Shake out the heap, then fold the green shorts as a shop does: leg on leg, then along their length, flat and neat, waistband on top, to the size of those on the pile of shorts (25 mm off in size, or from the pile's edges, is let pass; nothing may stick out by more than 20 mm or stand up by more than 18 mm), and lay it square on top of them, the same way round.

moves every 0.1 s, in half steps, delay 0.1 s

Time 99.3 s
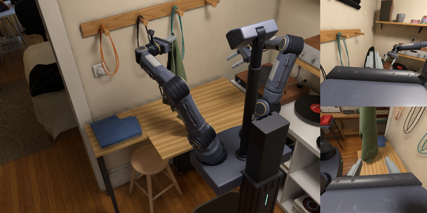C539 R585739640412545484476488596068e645682577 L507678615568500573573501432003e504683504

hold
hold
hold
hold
hold
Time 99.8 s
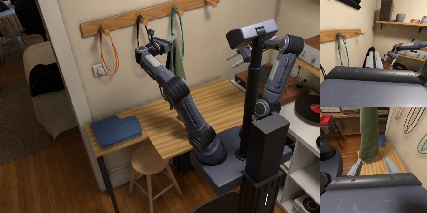C539 R585739640412545484476488596068e645682577 L507678615568500573573501432003e504683504

hold
hold
hold
hold
hold
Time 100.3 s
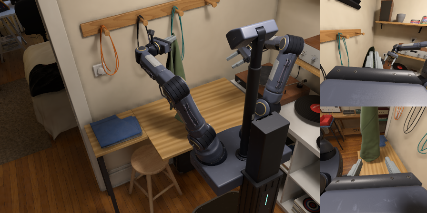C539 R585739640412545484476488596068e645682577 L507678615568500573573500432003e504683504

hold
hold
hold
hold
hold
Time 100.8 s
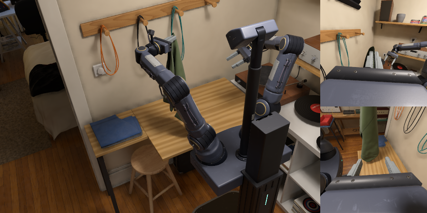C539 R585739640412545484476488596068e645682577 L507678615568500573573501432003e504683504

hold
hold
hold
hold
hold
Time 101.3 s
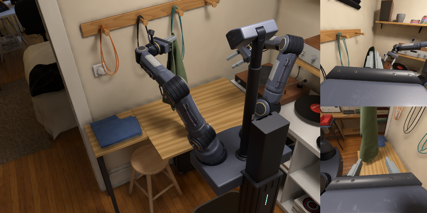C539 R585739640412545484476488596068e645682577 L507678615568500573573501432003e504683504

hold
hold
hold
hold
hold
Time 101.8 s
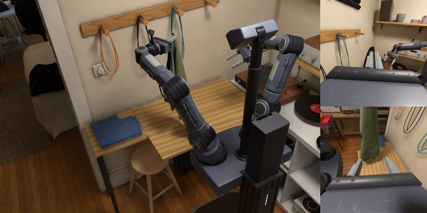C539 R585739640412545484476488596068e645682577 L507678615568500573573501432003e504683504

hold
hold
hold
hold
hold
